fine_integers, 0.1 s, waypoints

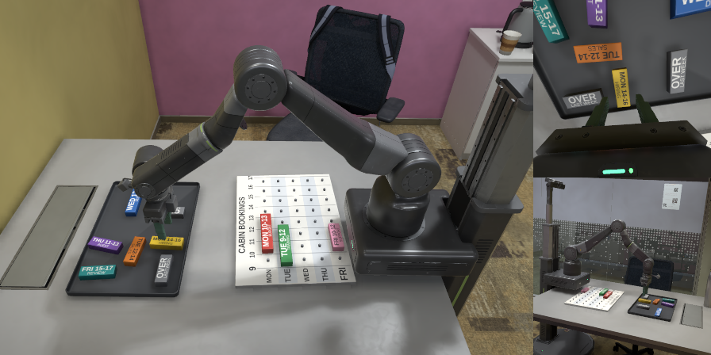R 684 -2 79, -1 0 -100, -8 -100 0, 48. Base. Camera 400 793 932, 0 -77 -64, -100 -1 1
68408,-239,7875,-31386,1304,174,4822,0,0,0

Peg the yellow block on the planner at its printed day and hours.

68852,-200,7193,-31387,1170,126,4822,8,-1,0
